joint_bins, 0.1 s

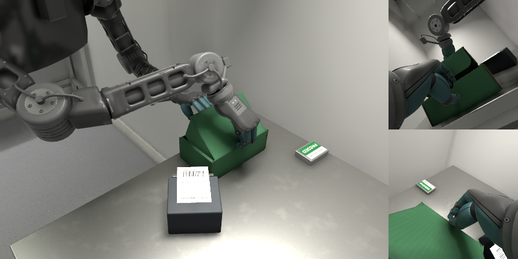R joints 69 8 -68 68 38 -75 71, 677 42 102, -2 23 -97, 98 -19 -7, 0, tips 14 43 123, 22 52 126, 4 51 125, -12 51 122. L joints -3 25 -27 118 -21 -20 42, 539 86 62, 72 -29 -63, -59 23 -78, 31, tips 15 -25 124, 21 -74 125, 4 -70 125, -12 -70 122. Torso joints 334. Camera 882 -613 630, -38 70 -60, 88 48 0

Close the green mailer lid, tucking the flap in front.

127 129 126 138 123 120 135 0 128 128 128 128 128 128 128 128 128 128 128 128 128 128 128 128 128 128 128 77 128 128 128 128 129 128 128 128 128 128 128 128 128
